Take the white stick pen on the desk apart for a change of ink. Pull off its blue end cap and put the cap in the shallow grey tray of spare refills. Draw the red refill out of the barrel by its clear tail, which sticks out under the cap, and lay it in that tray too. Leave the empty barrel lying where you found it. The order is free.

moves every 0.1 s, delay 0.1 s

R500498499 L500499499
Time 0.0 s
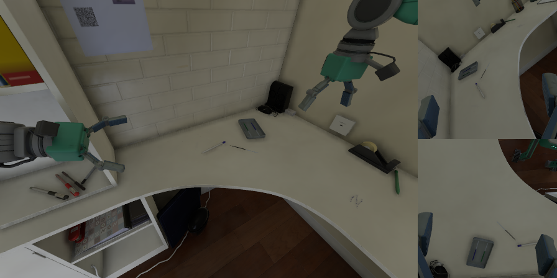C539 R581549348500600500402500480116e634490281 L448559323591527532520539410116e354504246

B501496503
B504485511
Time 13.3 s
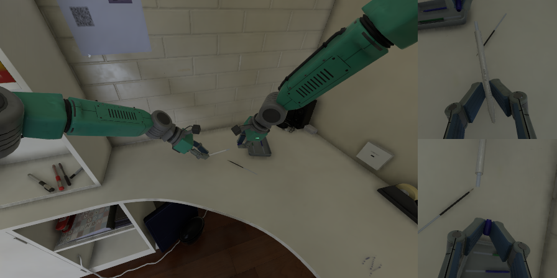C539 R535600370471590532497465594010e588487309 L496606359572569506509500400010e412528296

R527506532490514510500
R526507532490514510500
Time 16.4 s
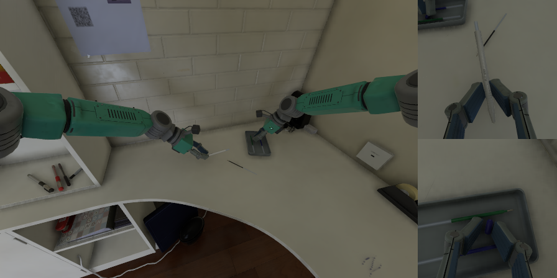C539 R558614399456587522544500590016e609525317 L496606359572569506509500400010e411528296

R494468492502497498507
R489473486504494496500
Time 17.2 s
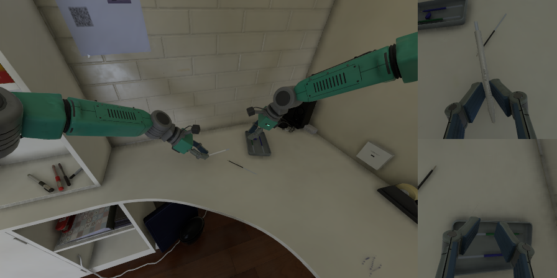C539 R543598380466590528516476596023e604498310 L496606359572569506508500400010e411528296

R471484464510486490500
R471484464509486490500e454461488
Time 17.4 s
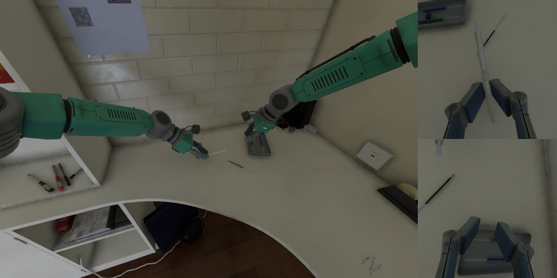C539 R537595372469590532504468595023e594488308 L496606359572569506508500400010e411528296

R472484465509486491500
R476487470508488492500
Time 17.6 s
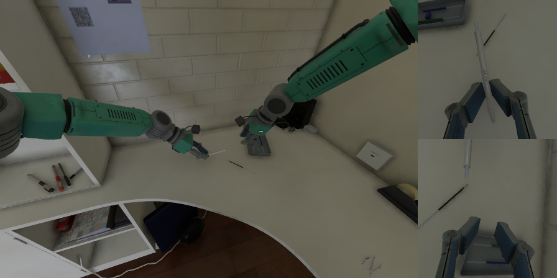C539 R532592365472590534492462592023e583479304 L496606359572569506509500400010e411528296

R480491475506490493500
R484498483504493495500
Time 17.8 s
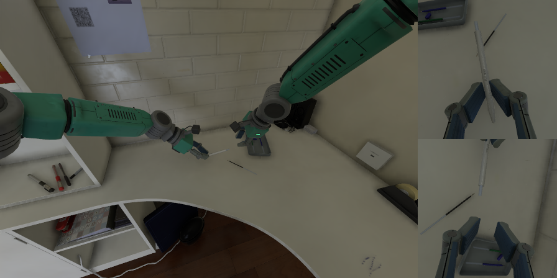C539 R528590360474589537483458589023e571473299 L496606359572569506509500400010e412528296

R487505490502496498500
R490507495
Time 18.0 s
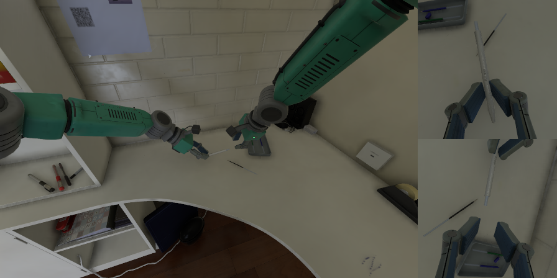C539 R525591358474589538479457588023e564472298 L497606359572569506509500400010e412528296

R494506497500500500500
hold
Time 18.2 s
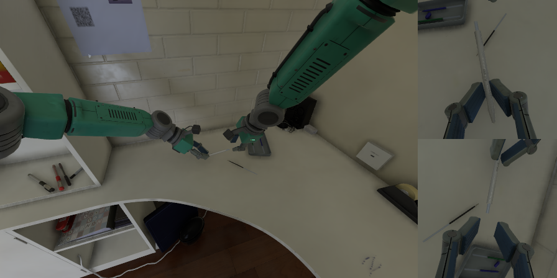C539 R524593358474589538479457588023e560472298 L496606359572569506509500400010e412528296

R499500499
hold
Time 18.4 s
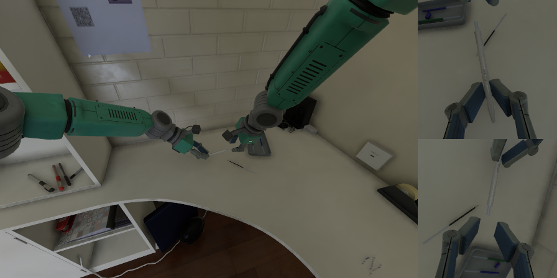C539 R524593358475589538479457588023e560472298 L497606359572569506509500400010e412528296

hold
R499500499
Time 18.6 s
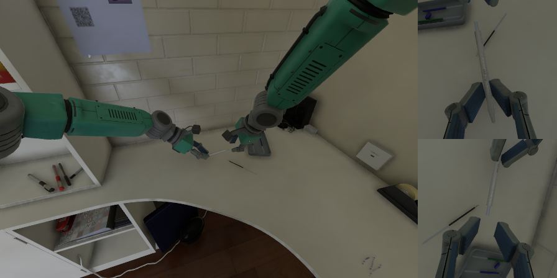C539 R523593358474589538479457588023e560473298 L496606359572569506509500400010e412528296

R498502499
R496506501
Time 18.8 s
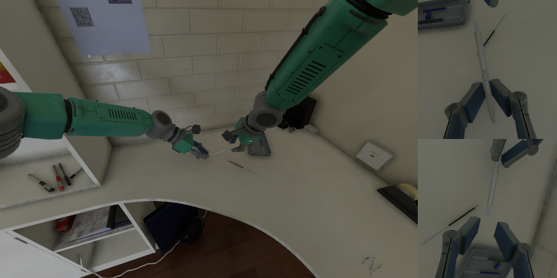C539 R523594358474589538479457588023e559473298 L496606359572569506509500400010e412528296

R495509502
R494511503
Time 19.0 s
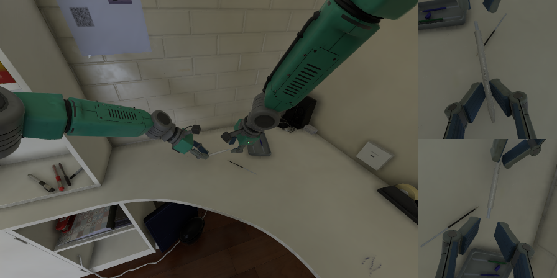C539 R522596359474589537479457588023e556475299 L496606359572569506509500400010e412528296

R494510503
R496508502500501500500
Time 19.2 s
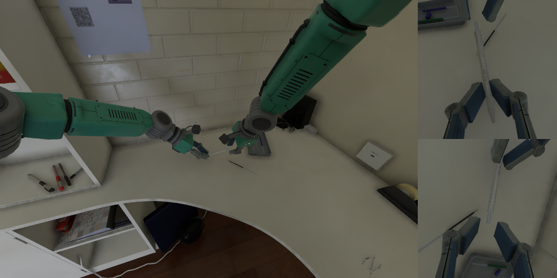C539 R521598359474589537479457588023e555475300 L496606359572569506509500400010e412528296

R498504501
R499501499
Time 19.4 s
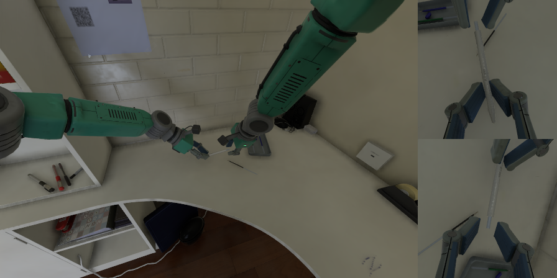C539 R521600360475589538480457588023e552478301 L496606359572569506509500400010e412528296

hold
hold
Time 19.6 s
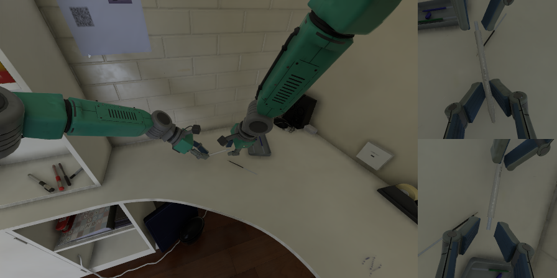C539 R521600360475589538480457588023e552478301 L496606359572569506509500400010e412528296

R500498499501500500477
hold
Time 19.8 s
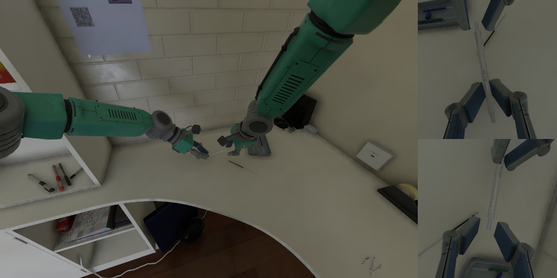C539 R521600360475589538480457588023e551478301 L496606359572569506509500400010e412528296

hold
hold
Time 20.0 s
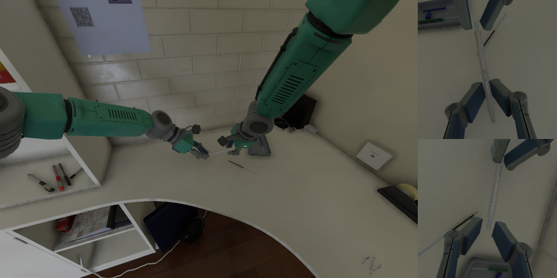C539 R521600360475589538480457588006e551477300 L497606359572569506509500400010e412528296

hold
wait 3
R505497499
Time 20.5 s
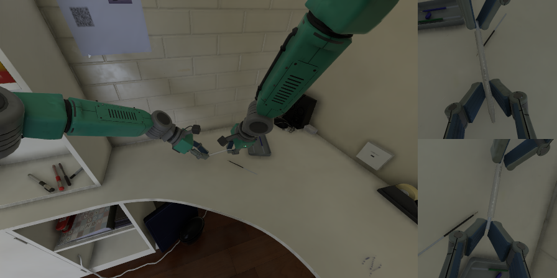C539 R521600360475589538480457588005e551477300 L496606359572569506509500400010e412528296

R512494499
R524490500
